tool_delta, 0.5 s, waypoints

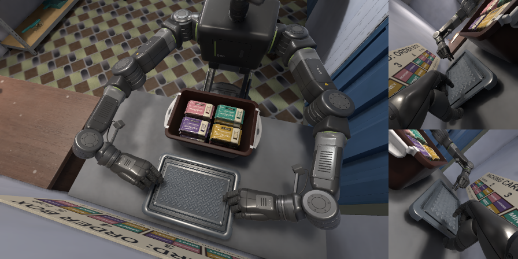R -165 593 98, 25 92 -30, 91 -33 -25, 37, tips 15 11 125, 15 82 125, 6 44 74, -10 40 66, -22 39 59. L 107 593 23, -36 93 -11, 91 32 -25, 37, tips 15 -11 125, 15 -82 126, 6 -43 74, -10 -40 66, -21 -40 59. Base. Camera 666, -3 90 42, 100 4 0

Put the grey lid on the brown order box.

R507487527500501501480t500511500i500489500m500500501r500499500l501500500 L506508530500502501480t500489500i500511500m500500501r499500500l500501501 B500500500
